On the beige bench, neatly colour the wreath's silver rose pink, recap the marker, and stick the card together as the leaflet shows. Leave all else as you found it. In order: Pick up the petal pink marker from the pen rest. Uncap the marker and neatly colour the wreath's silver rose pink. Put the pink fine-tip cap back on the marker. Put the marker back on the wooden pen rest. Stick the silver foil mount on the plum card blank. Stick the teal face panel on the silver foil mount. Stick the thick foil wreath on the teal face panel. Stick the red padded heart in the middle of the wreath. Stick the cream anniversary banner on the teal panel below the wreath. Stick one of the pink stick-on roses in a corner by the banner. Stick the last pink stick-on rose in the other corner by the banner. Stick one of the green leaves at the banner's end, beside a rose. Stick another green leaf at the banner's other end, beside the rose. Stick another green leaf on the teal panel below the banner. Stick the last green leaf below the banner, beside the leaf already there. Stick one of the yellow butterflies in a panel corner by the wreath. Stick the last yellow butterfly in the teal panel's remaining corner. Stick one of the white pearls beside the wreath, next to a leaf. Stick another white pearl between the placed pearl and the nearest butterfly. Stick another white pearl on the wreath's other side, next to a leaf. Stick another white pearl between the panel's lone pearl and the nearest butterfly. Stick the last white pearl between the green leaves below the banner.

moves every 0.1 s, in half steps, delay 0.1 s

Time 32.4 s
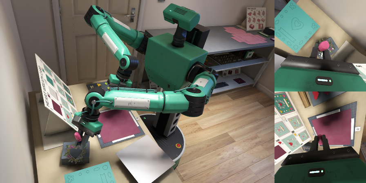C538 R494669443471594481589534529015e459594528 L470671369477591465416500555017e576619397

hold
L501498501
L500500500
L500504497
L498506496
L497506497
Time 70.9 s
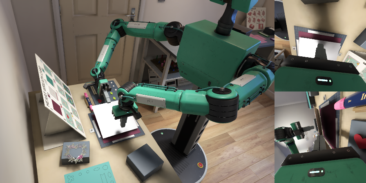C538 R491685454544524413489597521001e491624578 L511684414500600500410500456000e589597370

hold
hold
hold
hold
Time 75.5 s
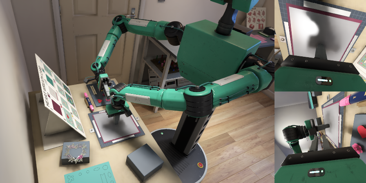C538 R490679458543524413490597522016e493620582 L503700431500600500411500455000e577609386

hold
L503502500
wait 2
R503474500 L503472500
R503454500 L503448500
R503462500 L504458498
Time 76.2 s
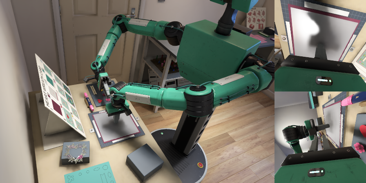C538 R490676458543524413490597522016e493619583 L502696431500600500411500455000e577608386

L504484501
hold
hold
L507482460502510521533
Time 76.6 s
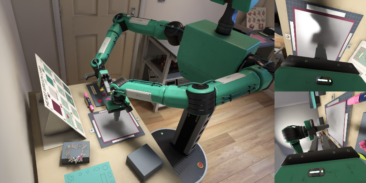C538 R490673458543524413490597522016e494617584 L503693431500600500411500455000e577605385

L515464420504520539500e569464403
L521462396504524548500e593468390
L522472389501526551500e603486397
L522478389499524551500e612500405
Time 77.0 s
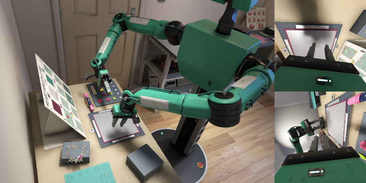C538 R490673458543524413490597522016e494617584 L505687413471596504409474468033e591599368

L522474389496522551500e619508414
L528478389494522550500e622520426
L531478389494520550500e625528437
Re500506500 L533480386493518548500e624540450
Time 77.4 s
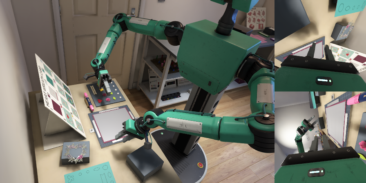C538 R490673458543524413490597522016e494617584 L510682388438578508422440485033e617600348

L536486389491516547500e616550464
L534492389490512546500e604554477
L534502389488510541500
L529514387490508537500
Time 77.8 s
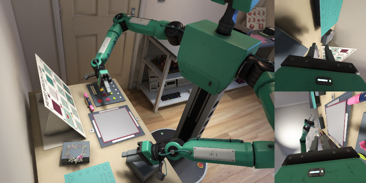C538 R490673458543524413490597522016e494617584 L517680363416553512446416498033e644610340

L522522397494506530500
R503498500 L498530435496504519500
L477530475497500509500
L477518498
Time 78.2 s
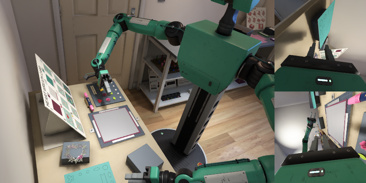C538 R490672458543524413490597522016e494617584 L519685345408538513462407505033e652619340

hold
L501496501
hold
hold
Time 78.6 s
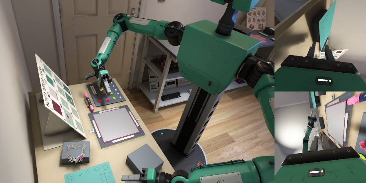C538 R490673458543524413490597522016e494617584 L517687345408537512463407505033e650622340

hold
hold
L501498501
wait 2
L480506503
L459514505
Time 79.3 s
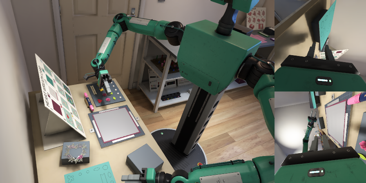C538 R490673458543524413490597522016e494617584 L517687345408537512463407505033e650622340

L452518507
L459516505
L479508505
L496500502
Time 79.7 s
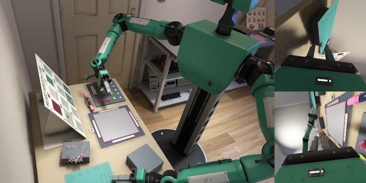C538 R490673458543524413490597522016e494617584 L507691346408538513463407505033e640625343

hold
hold
hold
hold
R503498500500500500483 L503490500500502500467
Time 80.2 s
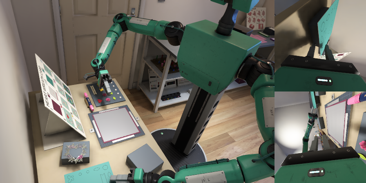C538 R490673458543524413490597522016e494617584 L506691346408538512463407505033e639625343

L504480501
L504472501500500506500
L501466501500500508500
L504470501500500508500
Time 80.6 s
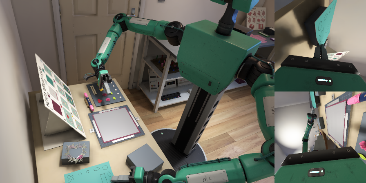C538 R490673458543524413490597522000e494617584 L506686346407535513465406505001e640624343

L503454503502500513500
L508442521503500517500
L511436544505500518500
L516462579506498511500
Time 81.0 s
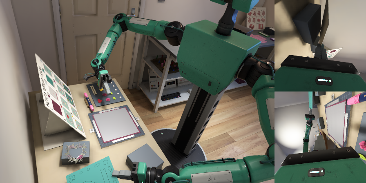C538 R490673458543524413490597522000e494617584 L506677348404526513474403503000e646627342

R503498500500500503500 L521490605506498505500
R501500493500496517500 L526504618506498503500
R501502484501492531500 L525506620504498501500e526622563
R501506479503488544500 L525506617504498501500e516608567
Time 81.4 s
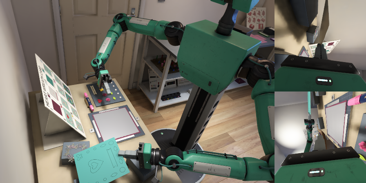C538 R490673457543526413484596522000e494617584 L510673369403521513479402499000e655650350

R502510474503484552500 L525504617504498501500e512600575
R502508472503480555500 L525504617507498501500e507592580
R501508473504476556500 L525506617507498501500e504584583
R499508472506474555500 L523506615504498501500e503578588
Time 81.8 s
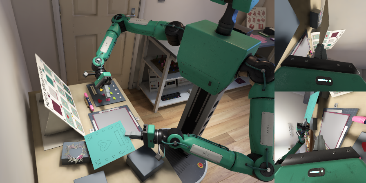C538 R490675452540543419448583519000e491617580 L515675395403521512478402495000e659672366

R499508472506472555500 L523506618504498501500e500572593
R501508473507468554500 L525506617506498500500
R501508473509466552500 L526506618506498500500
R501508473509464549500e474494448 L525504614504498501500e503552605
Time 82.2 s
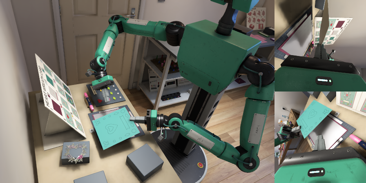C538 R489677446535562430416554506000e487617572 L520677421403521511478403491000e660688387

R501506473509460549500 L521508605504498501500e504542597
R498506473511458546500 L509524569504500501500
R498506473511458544500 L498536531
R499506472511456541500 L496526507
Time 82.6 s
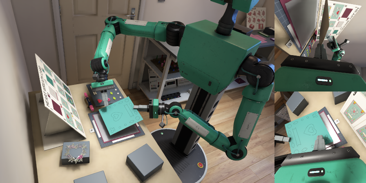C538 R489679440528578444404520480000e481616561 L524680442403520511479403488000e661698407

R502506474514454541500 L500510500
R501504476515452536500
R499504475515452534500
R501504473516450532500
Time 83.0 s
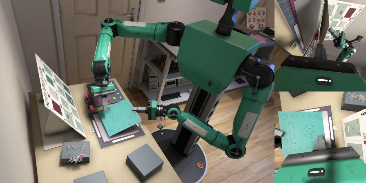C538 R488681434520590461415496448000e477616547 L523684443403520511479403487000e662698410

R501504476519450529500e489486424
R501504476519448526500e492482421
R499502475521446525500
R501502476522448521500
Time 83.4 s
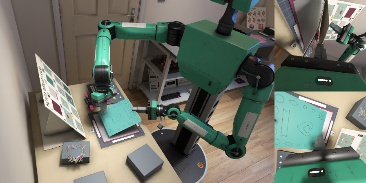C538 R487683429510597479444489418000e475613531 L523684443403520511479403487000e662698410

R501502476522450518500
R501502482517458514500
R501500487513470510500
R501498496509486505500
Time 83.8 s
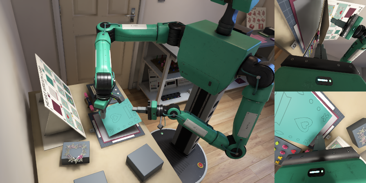C538 R486684424502600497478497402000e475611516 L523684443403520511479403487000e662698410

hold
R503498500500500500500
hold
L501498499
L494502492499500499500
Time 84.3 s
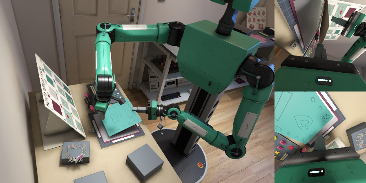C538 R486684423500600500485500401000e476610513 L523684443403520511479403487000e662698410

L487506485496500499500
L484510485496500499500
R504504501 L485512486
R506530503 L493510490499500499500
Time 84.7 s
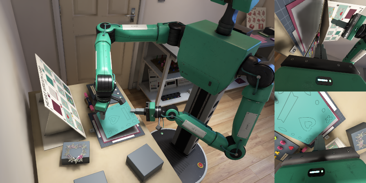C538 R486684423500600500485500401000e476610513 L520686440403521511478403489000e659698407

R506556503 L500510497
R507564501 L503508500
R506558500
R503540500
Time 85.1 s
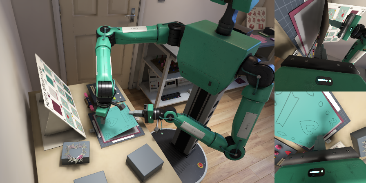C538 R487694423500600501485501401000e476615512 L519688439403522511477403490000e659697407

R503520503
R501510501
hold
R501508501
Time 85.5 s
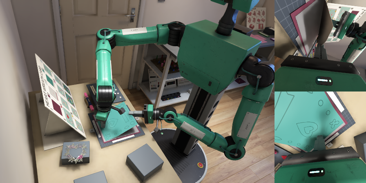C538 R487699423500600500485500401000e477618511 L519689439403522511477403489000e659697407

hold
L503498500500500500500
hold
hold
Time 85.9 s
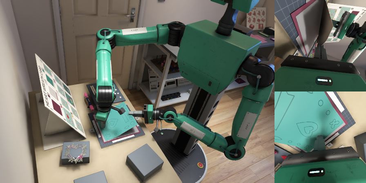C538 R487699423500600500485500401000e477618511 L519689439403523511476404489000e658697407

hold
L503498500500500500500
hold
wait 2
L501498501499500501517
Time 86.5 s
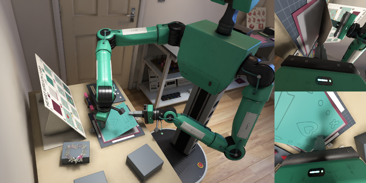C538 R487699423500600500485500401000e477618511 L519689439403524511475404488000e658697406

hold
hold
L501498499
hold
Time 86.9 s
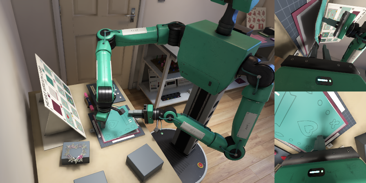C538 R487700423500600500485500401000e477618511 L519689439403523511476404489018e658697407

hold
hold
L508494500499500501500
L520488499499500504500
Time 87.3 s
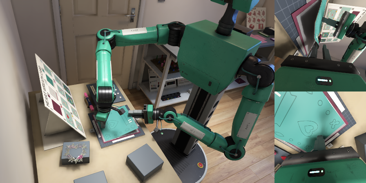C538 R487700423500600500485500401000e477618511 L519689439403523511476404489018e658697406

L528488499
L530490498499500501500
L525486496
L523484497
